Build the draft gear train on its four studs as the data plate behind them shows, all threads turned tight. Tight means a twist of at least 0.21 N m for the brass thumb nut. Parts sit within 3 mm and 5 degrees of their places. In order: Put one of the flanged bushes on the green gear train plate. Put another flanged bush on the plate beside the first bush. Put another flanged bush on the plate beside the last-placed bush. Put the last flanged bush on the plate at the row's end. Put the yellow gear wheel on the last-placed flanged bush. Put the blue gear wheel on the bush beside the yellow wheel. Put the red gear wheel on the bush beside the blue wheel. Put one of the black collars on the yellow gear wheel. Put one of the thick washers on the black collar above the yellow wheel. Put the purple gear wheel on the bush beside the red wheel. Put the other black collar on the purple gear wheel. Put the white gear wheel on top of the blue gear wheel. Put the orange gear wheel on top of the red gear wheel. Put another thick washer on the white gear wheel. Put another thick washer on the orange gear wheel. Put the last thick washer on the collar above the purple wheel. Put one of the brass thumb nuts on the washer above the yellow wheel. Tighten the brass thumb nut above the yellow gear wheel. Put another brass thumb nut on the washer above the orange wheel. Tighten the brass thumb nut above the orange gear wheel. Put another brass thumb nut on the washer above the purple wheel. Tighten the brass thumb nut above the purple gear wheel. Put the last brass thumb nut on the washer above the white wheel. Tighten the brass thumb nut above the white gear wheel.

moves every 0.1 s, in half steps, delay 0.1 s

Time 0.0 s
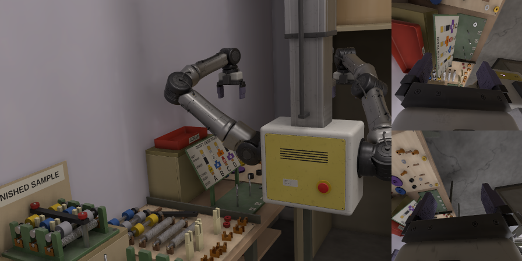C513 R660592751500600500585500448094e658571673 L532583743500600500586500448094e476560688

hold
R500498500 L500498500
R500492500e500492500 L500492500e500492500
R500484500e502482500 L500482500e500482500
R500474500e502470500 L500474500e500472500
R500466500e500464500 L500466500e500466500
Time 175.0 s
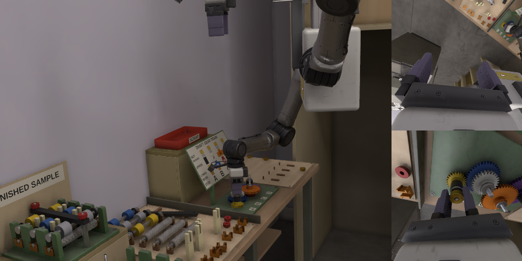C513 R528670683500600500522500598027e587627739 L513508557500600500517500599094e585485525

R500502500500618500500
R500502500500616500500
R500502500500614500500e543518434
R500502500500600500500
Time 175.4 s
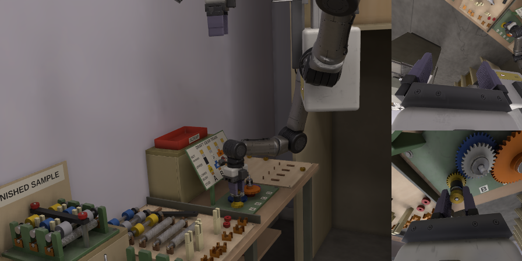C513 R528671683500600500586500551027e597632726 L513508557500600500517500599094e585485525

R500502500498578500500
R500502500498546500500
hold
hold
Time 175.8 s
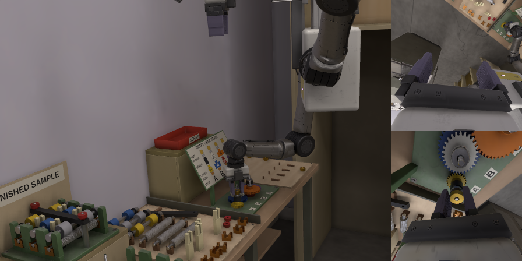C513 R529671683500600500599500517027e601633719 L513508557500600500517500599094e585485525

R498502500500500500500
R500500500
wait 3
R500500500500500500510
R500500500500500500509
hold
hold
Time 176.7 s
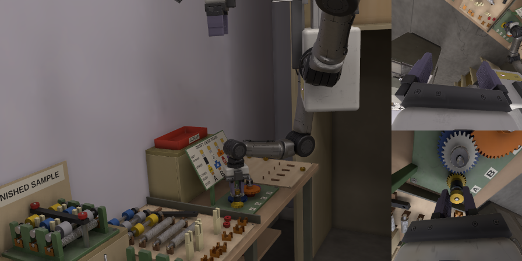C513 R529671683500600500599500517032e601633719 L513508557500600500517500599094e585485525

hold
hold
R500500500500498500500
R500500500500464500500
R498502500500420500500
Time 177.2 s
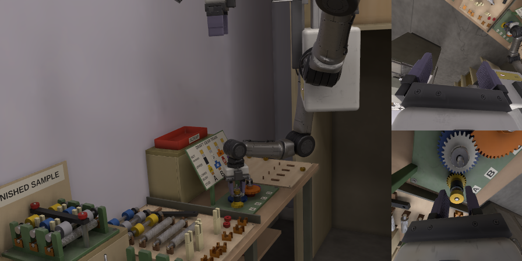C513 R529671683500600500598500519036e601633720 L513508557500600500517500599094e585485525

R496500501500392500500
R498500500500384500500e452480573
R500500500500384500500
R500500502500384500500
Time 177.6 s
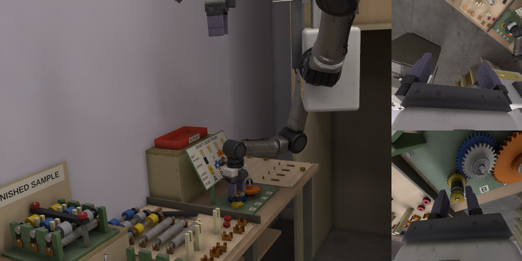C513 R528671683500600500559500581036e591629734 L513508557500600500517500599094e585485525

R500500500500386500500
R500500498500386498500
R500500498500386498500
R498500500500384500500
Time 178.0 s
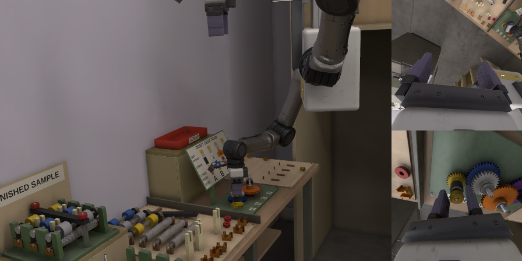C513 R528671683500600500481500598036e582624744 L513508557500600500517500599094e585485525

R500500502500384500500
R500500500500384500500
R500500498498386498500
R500500500500386498500
